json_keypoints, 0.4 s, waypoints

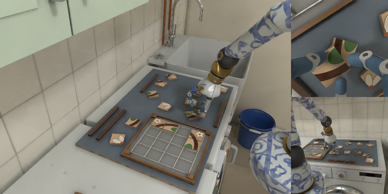R 464 -54 72, 30 0 -95, 48 -86 15, 39, tips 0 -29 147, 20 11 145, -26 18 147. Base. Camera 307 768 651, 36 -75 -55, -90 -44 2
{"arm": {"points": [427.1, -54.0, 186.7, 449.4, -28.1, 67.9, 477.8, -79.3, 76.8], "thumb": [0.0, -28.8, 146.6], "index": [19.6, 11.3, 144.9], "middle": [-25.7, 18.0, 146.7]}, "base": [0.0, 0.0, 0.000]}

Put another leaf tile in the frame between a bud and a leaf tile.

{"arm": {"points": [451.6, 44.2, 181.7, 478.7, 63.6, 64.5, 498.4, 26.4, 70.6], "thumb": [0.0, -23.7, 144.8], "index": [17.6, 10.3, 143.9], "middle": [-19.7, 11.0, 143.7]}, "base": [0.0, -0.1, 0.000]}
